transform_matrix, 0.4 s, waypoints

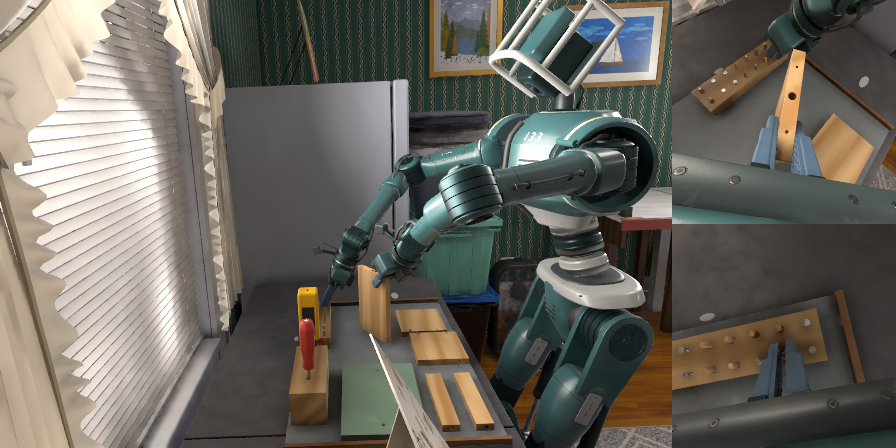R 598 -205 802, 46 0 -89, -1 -100 0, 6. L 449 -41 918, 37 -60 -71, -85 -52 0, 15. Base. Camera 555 1122 1351, 0 -97 -23, -100 1 -4
right matrix: 0.890 -0.010 0.456 0.598 -0.011 -1.000 -0.001 -0.205 0.456 -0.005 -0.890 0.802; gripper: 0.006
left matrix: 0.371 -0.853 0.367 0.449 -0.605 -0.522 -0.602 -0.041 0.705 0.002 -0.710 0.918; gripper: 0.015
base: 0.000 0.000 0.000

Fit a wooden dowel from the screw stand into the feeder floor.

right matrix: 0.891 -0.010 0.455 0.598 -0.011 -1.000 0.000 -0.205 0.455 -0.005 -0.891 0.801; gripper: 0.000
left matrix: 0.369 -0.854 0.367 0.449 -0.604 -0.521 -0.603 -0.041 0.706 0.001 -0.708 0.911; gripper: 0.000
